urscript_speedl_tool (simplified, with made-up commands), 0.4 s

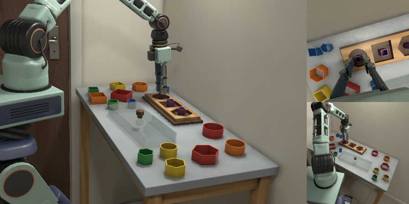R 61 456 1570, 10 99 5, 38 1 -93, 34. Base. Camera 522, 2 31 95, 100 -6 0

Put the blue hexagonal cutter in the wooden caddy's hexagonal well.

speedl(in_tool([0.037, -0.044, -0.047, 0.13, 0.16, -0.45]), a=5)
rq_move(169)
set_base([0.000, 0.000, 0.000])
